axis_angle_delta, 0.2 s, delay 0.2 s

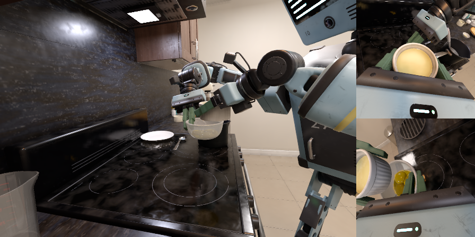R 539 -255 178, 41 55 -73, 62 -76 -22, 7. L 502 -194 230, 16 -87 -47, -98 -19 1, 89. Camera 831 193 304, -48 -86 -19, -86 50 -5

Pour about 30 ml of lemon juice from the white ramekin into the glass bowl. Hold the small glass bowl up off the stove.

right position: 0.0 0.0 0.0; rotation: 0.91 0.25 -0.32 0.2; gripper: 0.0
left position: 0.1 -0.6 0.0; rotation: -0.47 -0.69 0.55 0.2; gripper: 7.9
